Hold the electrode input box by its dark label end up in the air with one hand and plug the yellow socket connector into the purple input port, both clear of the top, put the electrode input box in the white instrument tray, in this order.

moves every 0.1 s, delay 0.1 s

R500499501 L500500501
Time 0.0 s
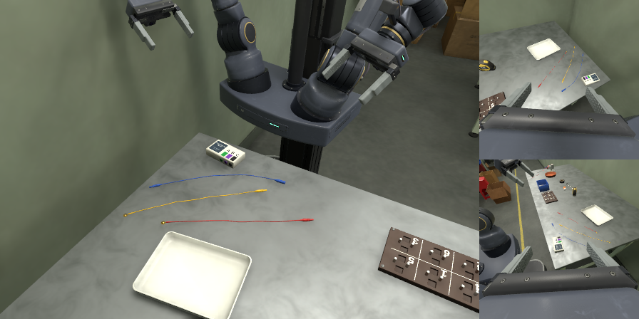C541 R460595472557557441429498430110e471546569 L558599422431563464453499588110e611550520

R496493496 L497501503500504500500
R490484489 L491502507500509500500
R484476481 L485504511500514500500
R480469476 L482505514500517500497
R477466474 L481506515500519500500
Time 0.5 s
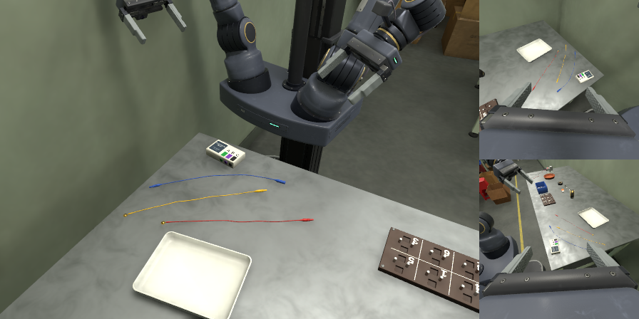C541 R454586465557557441429499430110e467546562 L552601426426563476468499595110e613550515

R476464473 L480506515500520500495
R478468476 L480506515500520500500
R481472479 L481506516500520500500
R488481487 L483505517500520500500
R495491495 L486505516500520500500
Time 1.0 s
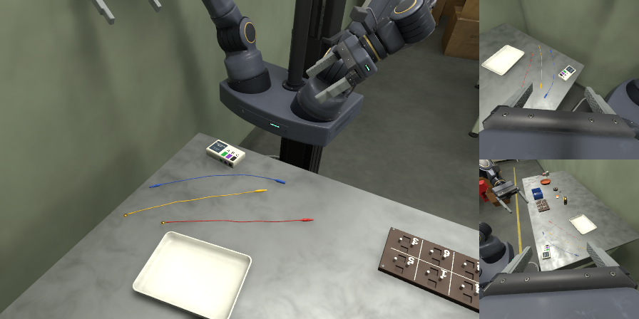C541 R443571453558557441429499429110e460551547 L541605435423563507508499600105e613548503

L489505516500519500500
L492506516500519500497
L494506516500519500500
L495506515500520500496
L495506516500520500500
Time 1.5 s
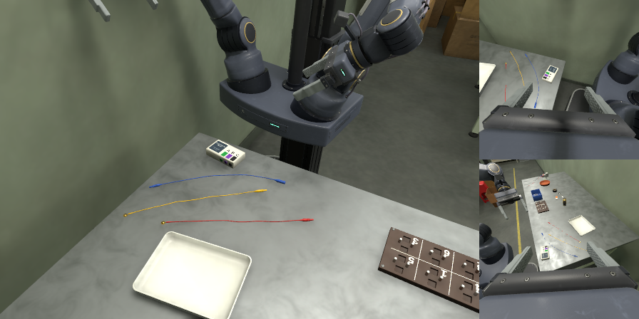C541 R443570454557557441429498430110e460551547 L538608441429564530538499592101e609546492

L495506516500520500500
R501499501 L496505516499520500500
L496505515499520499500
L496506515500519499500
L496506515500519500497
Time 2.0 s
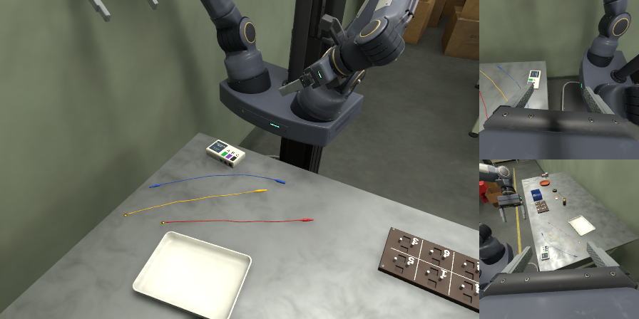C541 R443570453557557441429498430110e460551547 L535611449444564552568499573101e603545483

L497506515500520500500
L497506514500520500495
L497506514500520500500
L498506513500519500497
L498506512499520500500
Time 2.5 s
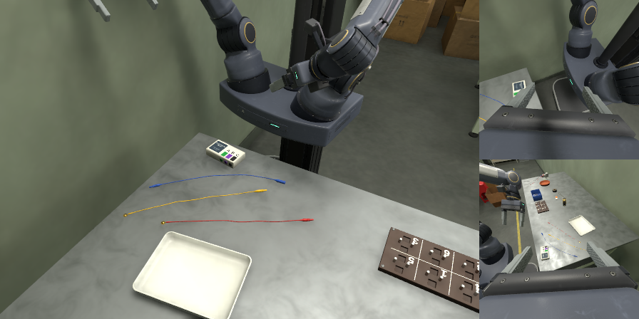C541 R443570453557557441429498430110e460551547 L533614456466564568589499545096e596545474

L498506509499520500500
L499505506499520500500
L499506503499519500500
L500506502499519500497
L500506501499519501496
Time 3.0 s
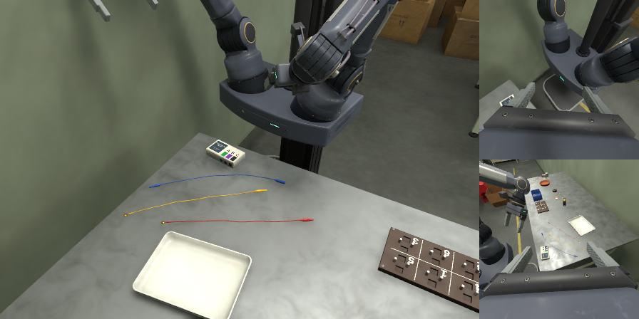C541 R443570453557557441429498430110e460551547 L533618458492566575599500511093e587547466

L500506500498519501500
L500506500498519501500
L500506500498520500500
L500506500498519500500
L500506499498519500497
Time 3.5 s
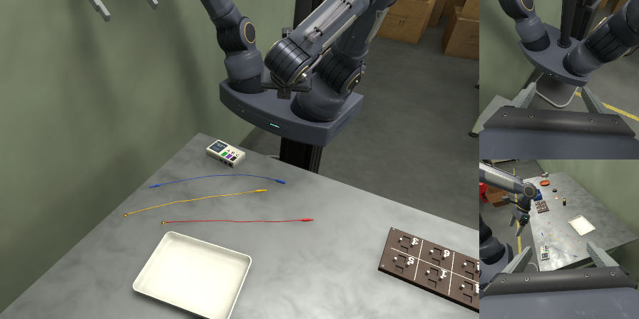C541 R443570453557557441429498430110e460551547 L532621458517568571597501476092e578549461

L500506499499519500500
L500506499499520501500
L500506499499519501500
L499506499498519501500
L498506498498520500500
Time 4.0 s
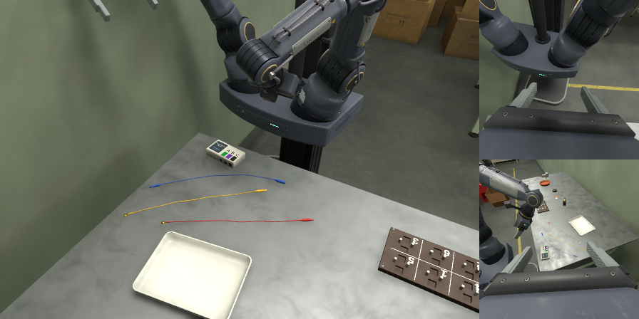C541 R443570454557557441429498430110e460551547 L532625457541570558581501442089e570551458

L496506498498520500497
L494506498499519500500
L490505497499519500500
L486505497500520500495
L482506497500520499500
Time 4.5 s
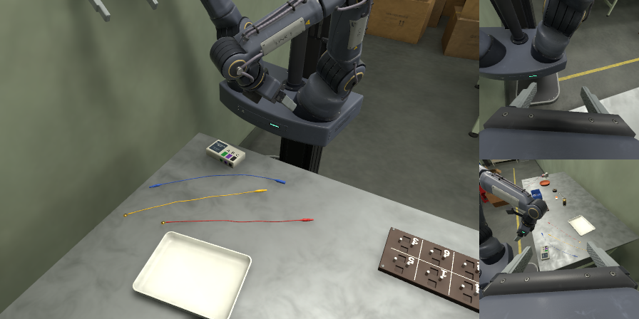C541 R443570454557557441429498430110e460551547 L527627455558570541559500419084e560554456

L481506497500519499500
L481506496500519499500
R501499501 L481506496500520499500
L481506496500520499500
L481506497500519500500
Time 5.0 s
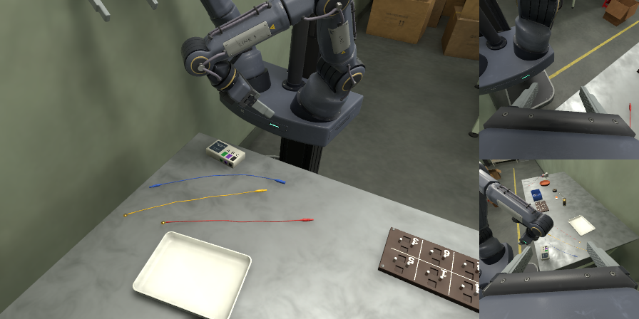C541 R443570454557557441429498430110e460551547 L516631453571569517524499403084e546559455

L481506496500519500500
L480505496500520499500
L480505496500520499500
L480506496500519500500e478506513
L480506496500519500500e478502521
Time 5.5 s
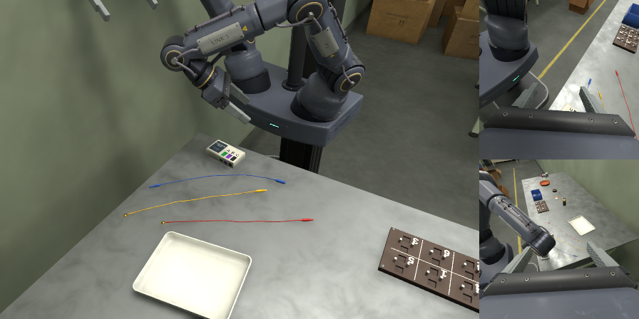C541 R443570454557557441429499430110e460551547 L506634451573568494493500400084e535563458

L479506496500520499500e478502523
L479506496500520499500e480503522
L478508496500520499500e482504521
L479513498499519499500e482507516
L478521500499519499500
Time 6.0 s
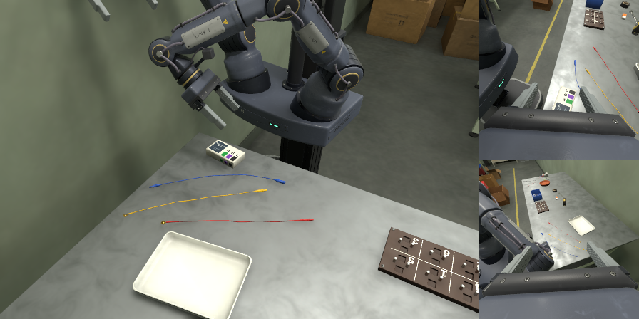C541 R443570454557557441429498430110e460551547 L494638449568566469458500409084e525565469

L479527502499518499500
L481528503499516499500
L488521503499511499500
L495510501
hold
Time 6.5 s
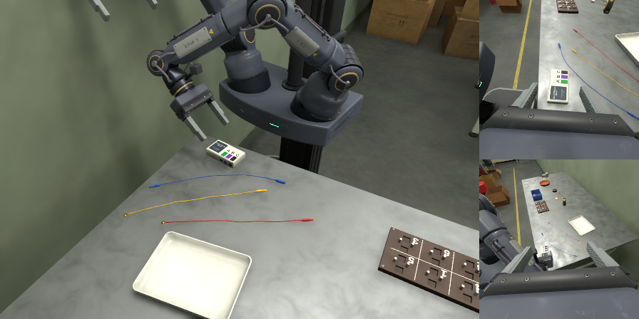C541 R443570454557557441429499430110e460551547 L486650450561564453439500421084e517571473

hold
hold
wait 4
R503498500 L502499501
L503499501
hold
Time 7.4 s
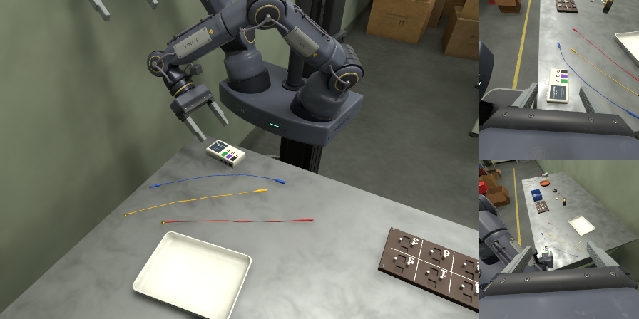C541 R443570454557557441429499430110e460551547 L486650450561564453439500421084e517571473

hold
L501501500500500500494
L503511499
L506522498500500500490
L508527496
L508527496
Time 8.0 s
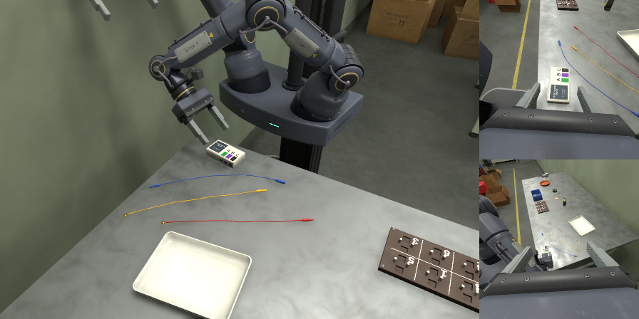C541 R443570454557557441429498430110e460551547 L488656449561564453439500421074e516573471

L506521496
L505514497
L503507499
hold
hold
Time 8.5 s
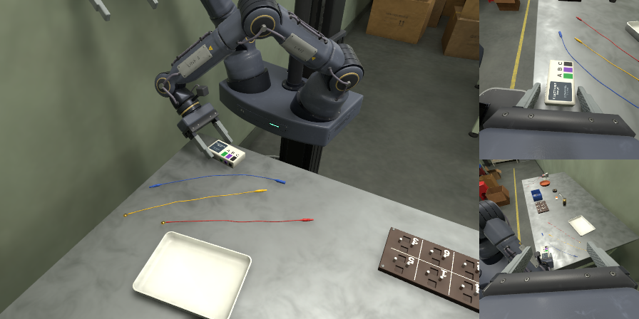C541 R443570454557557441429499430110e460551547 L490664447561564453439500421074e514576470

L501499500500499500460
L501499500500499500460
L501499500500500500460
L501499500500500500460
L501499500500500501460
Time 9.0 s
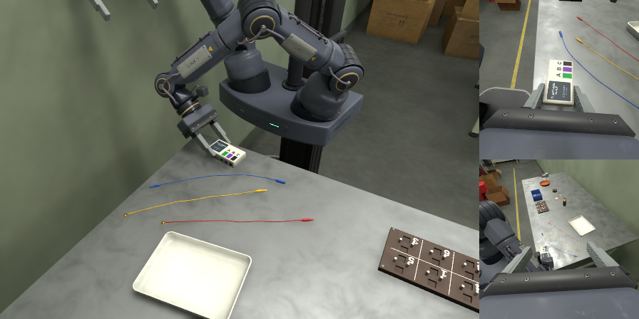C541 R443570454557557441429499430110e460551547 L490664448561564454439500420056e514576470

L501499500500500501490
L501500500500500500490
L501500501500500500490
hold
hold
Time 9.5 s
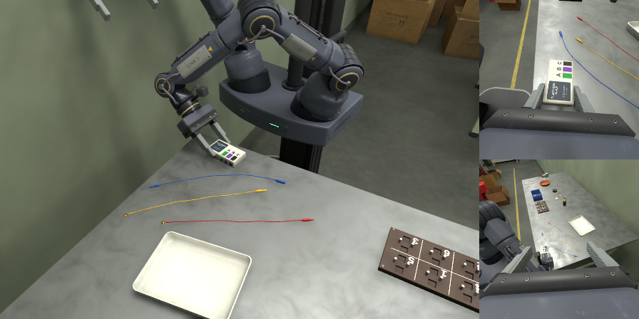C541 R443570454557557441429499430110e460551547 L490664448561564454439500420056e514576470

hold
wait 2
L502483501500496500500
L503466501500491500500
L505455503500485501500
L508458504500482500500
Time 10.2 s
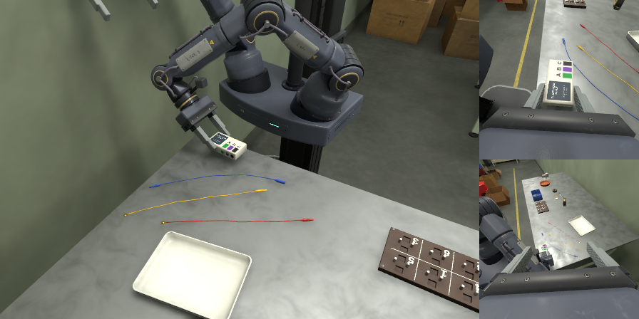C541 R443570454557556441429498430110e460551547 L490653448566565461449500414056e518572470

L513471506500481500500
L518485507500480500500
L520495509500480500500
L520498509500480500500
L520498509500480500500
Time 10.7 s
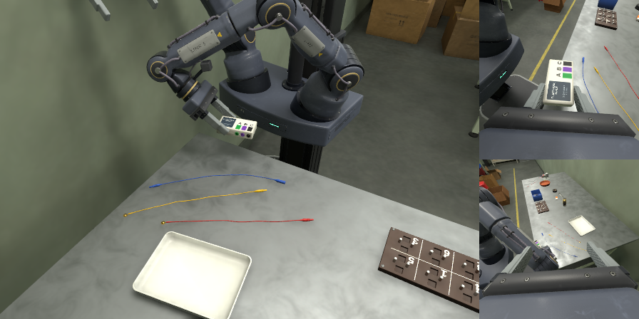C541 R443570454557556441429499430110e460551547 L498645452575565486482500402056e523568467

L520499509500480500500
L518499509500480501500
L516499509500481501500
L512498508500481500500
L509499508501480500500
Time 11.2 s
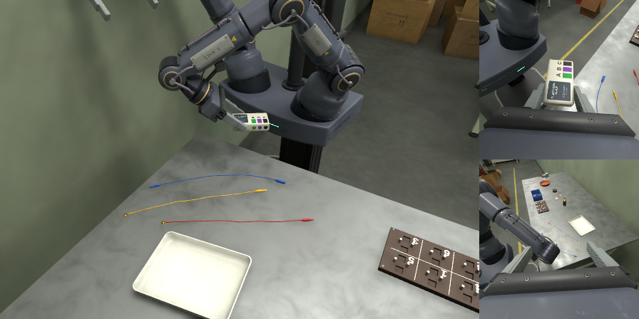C541 R443570454557557441429498430110e460551547 L506645456574566512517500401056e529565462

L505499508501480500500
L503499507500480500500
L500498507500480500500
L500498507500480500500
L499499507501480500500
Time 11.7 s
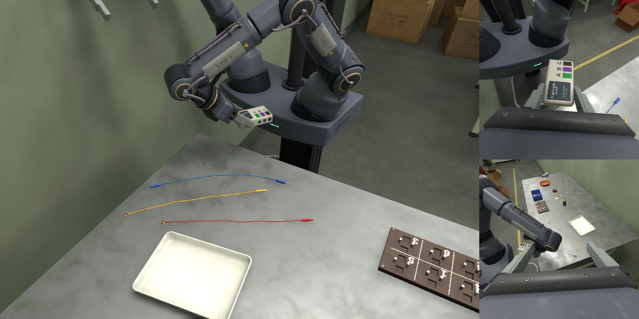C541 R443570454557557441429499430110e460551547 L507644460565565538550500414056e533565459

L499499507501480499500
L499499506500480499500
L499499506500480500500
L499498506500481500500
L499498506501481500500
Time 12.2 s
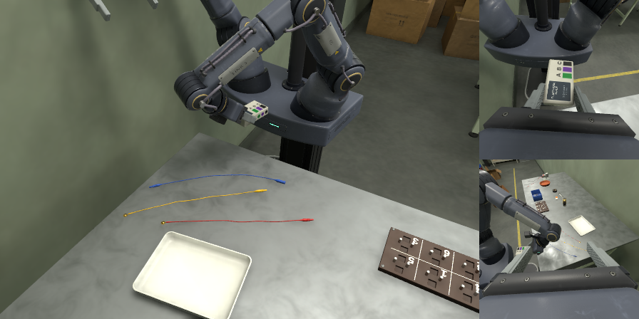C541 R443570454557557441429499430110e460551547 L506644463548565559577500437056e538563456

L499498506500480500500
L499499505500480500500
L498499504500481500500
L497499502501480500500
L496499499500480500500
